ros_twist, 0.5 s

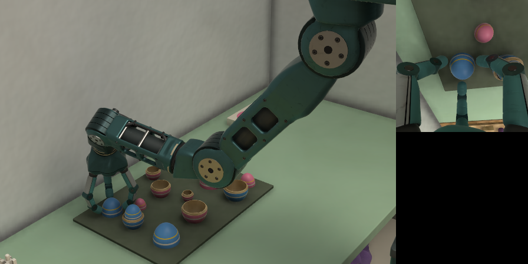R 600 -27 37, 0 0 -100, -67 74 0, 56, tips 0 -36 152, 31 18 153, -31 18 152. Base. Camera -201 954 869, 44 -77 -46, -88 -48 -3

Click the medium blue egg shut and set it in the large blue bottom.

twist: {linear: {x: 0.000, y: 0.000, z: -0.017}, angular: {x: 0.00, y: 0.00, z: 0.00}}
gripper: {position: 0.055}
thumb: {thumb_x: 0.000, thumb_y: 0.000, thumb_z: 0.000}
index: {index_x: 0.000, index_y: 0.000, index_z: 0.000}
middle: {middle_x: 0.000, middle_y: 0.000, middle_z: 0.000}
cmd_vel: {linear: {x: 0.000, y: 0.000}, angular: {z: 0.000}}
